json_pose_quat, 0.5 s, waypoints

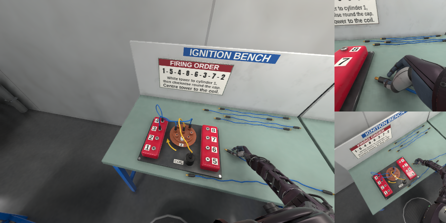R 404 -487 845, 49 46 -74, 68 -74 -1, 2, tips 13 29 102, 14 51 103, 5 37 61, -8 34 54, -18 33 49. Base. Camera 129 -21 1568, 68 -15 -72, -22 -98 0
{"arm": {"position": [0.404, -0.487, 0.845], "rotation": [0.133, -0.870, -0.339, -0.333], "gripper": 0.002, "thumb": [0.013, 0.029, 0.102], "index": [0.014, 0.051, 0.103], "middle": [0.005, 0.037, 0.061], "ring": [-0.008, 0.034, 0.054], "little": [-0.018, 0.033, 0.049]}, "base": [0.000, 0.000, 0.000]}

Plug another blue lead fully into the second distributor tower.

{"arm": {"position": [0.407, -0.483, 0.831], "rotation": [0.130, -0.870, -0.341, -0.331], "gripper": 0.014, "thumb": [0.012, 0.021, 0.104], "index": [0.012, 0.058, 0.105], "middle": [0.005, 0.037, 0.062], "ring": [-0.008, 0.034, 0.056], "little": [-0.018, 0.033, 0.050]}}
